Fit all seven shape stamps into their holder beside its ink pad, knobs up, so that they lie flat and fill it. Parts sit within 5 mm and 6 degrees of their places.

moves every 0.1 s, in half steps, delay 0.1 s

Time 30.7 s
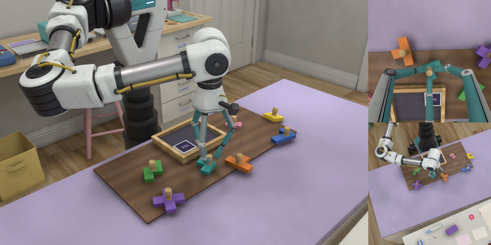C530 R510635437500600501401500486019t500484700i514508700m486508700e423575423

Rt500506500i495497500m505497500
Rt500506500i495497500m505497500
Rt500503498i496498498m504498498
Rt500508496i490494495m511494495
Rt500513494i484491492m517490492
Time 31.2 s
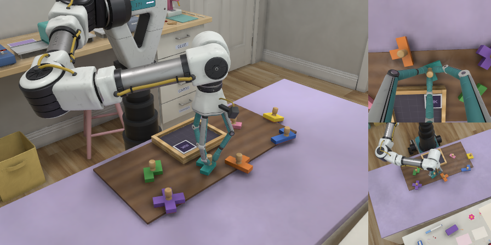C530 R510636437500600500401500486013t500488700i511507700m488507700e423576423

Rt500515495i482490492m518490492
Rt500514495
hold
R500496503
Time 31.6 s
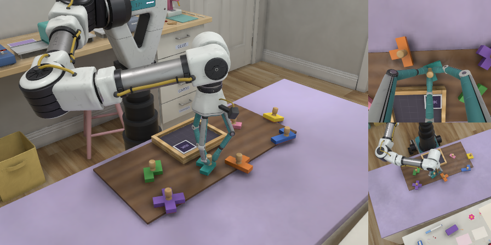C530 R510636437500600500401500486011t500489699i511507699m489506699e423576423

R501480504
R501458507
R506440529498508501500
R510436556498516501500e525458495
R519452593498526501500e540462498
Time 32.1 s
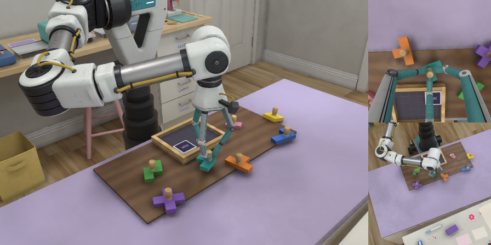C530 R510630439500600500401500488011t500489699i511507699m489506699e425573423

R525470622498534501500e552464501
R526492633498538501500e563474505
R525504629498538501500e564484509
R521510604500532500500
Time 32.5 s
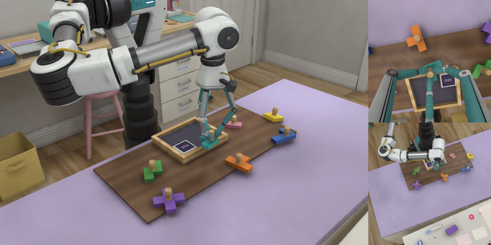C530 R514626456499600499400499506011t500489699i511507699m489506699e435567423

R514508581500524500500
R509506552
R506502529503508500500
R502500512
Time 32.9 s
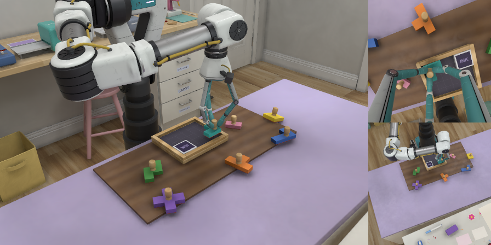C530 R516628469499600499402499519011t500489699i511507699m489506699e441568425

hold
R500498503500500500500
hold
hold
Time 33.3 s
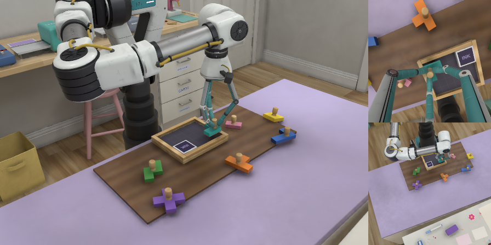C530 R516628469499600500402499520011t500489699i511507699m489506699e441568425

R500504503
R500508503500500503500
R500512503
R501512504t500512496i483489493m519490492
R501514504
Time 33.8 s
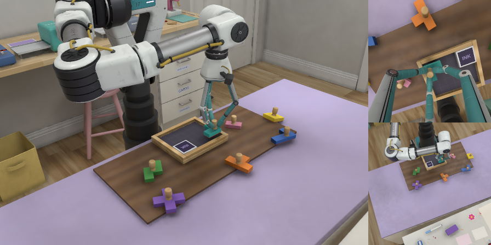C530 R516629469498600500402498520011t500489699i511507699m489506699e442569425

R503514503
R504512502
R507510502
R507508502
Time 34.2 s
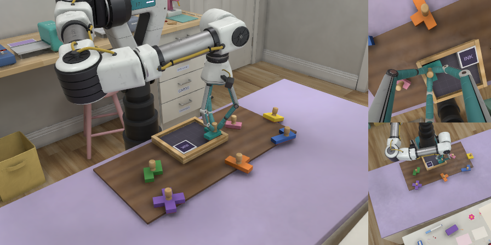C530 R516632470498600500402498520011t500489699i511506699m489506699e442570425

R507506502
hold
R501500502
hold
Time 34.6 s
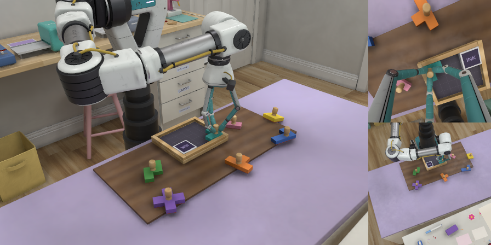C530 R517633469498600500402498520011t500489699i511506699m489506699e443570426

hold
Rt500507498i489493496m511494496
R500498503t500501500i498499500m502499500
Rt500499500i501500500m499500500
R501494502t500499500i501501500m499501500
R503474503500498500500t500498499i502501499m499501499
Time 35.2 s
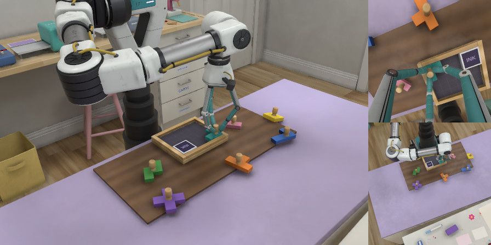C530 R517633469498600500402498520015t500487699i513507700m488507700e443570426

R505452509500494500500t500501500i499500500m501500500
R521440529499474498500t500496500i503501500m497502500
R540446552499450498500t500493500i506503500m494503500
R562466576502424499500t500492500
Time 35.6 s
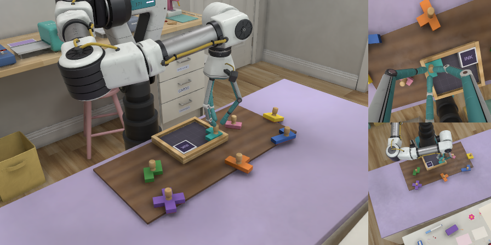C530 R520625472499600499400499509022t500483699i516509700m485509699e447566426

R575490591502410499500
R570524585502416499500t500498501
R555552571500432497500
R534566545500456497500
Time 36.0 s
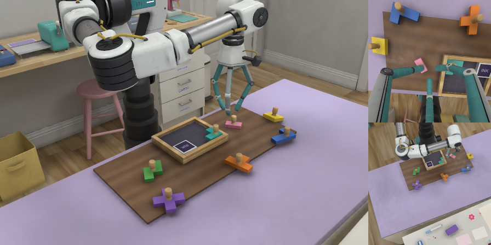C530 R530627485499600499407499464031t500478700i519511699m482511699e461566433

R516562523
R505544509
hold
hold
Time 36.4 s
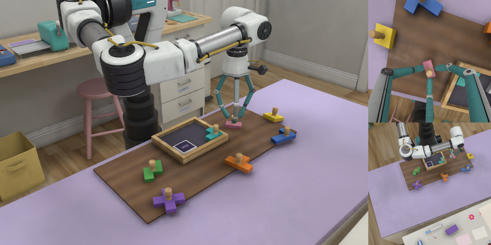C530 R533635488500600500411500455031t500478700i519511699m482511699e463571434

hold
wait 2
R500500503t500506500i496498500m504498500
R498502504
Rt500506500i496498500m504498500
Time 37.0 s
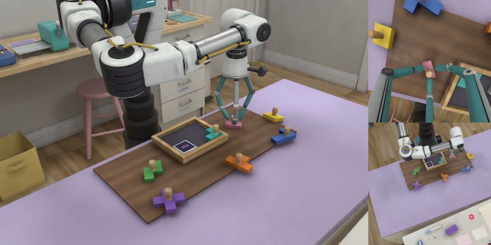C530 R533636488500600500411500455025t500482700i517510699m483510699e463571434

Rt500506500i496498500m504498500
R500500503t500506500i496498500m504498500
R500496503t500506500i496498500m504497500
R497482503500496500500t500501500i500499500m500499500
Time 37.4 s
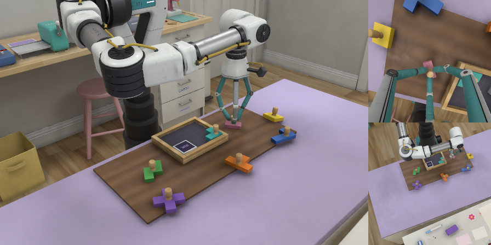C530 R532636488500600500411500455015t500488700i513508700m488508700e462571434

R488466502500490500500t500506498i494496498m506496498
R464454501500470500500t500511495i487492494m513492494
R439454498498448501500t500515494i482490492m518490492
R415460497498426501500t500513495
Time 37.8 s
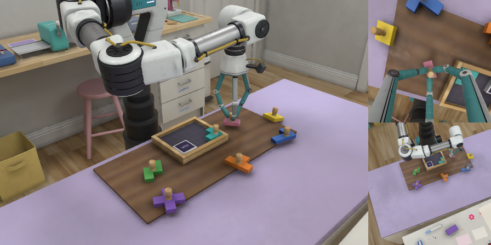C530 R529631488500600500415500448012t500490699i512507699m489507699e460568432

R400468494500414500500
R392478495501410502500
R392484495501410502500
R404490496500416503500
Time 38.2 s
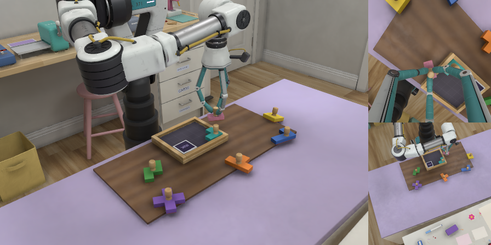C530 R514627487501600500447500415011t500491699i512507699m489507699e447566427

R418494497500428503500
R438502499500444503500
R457510501500462503500
R476510502500478500500
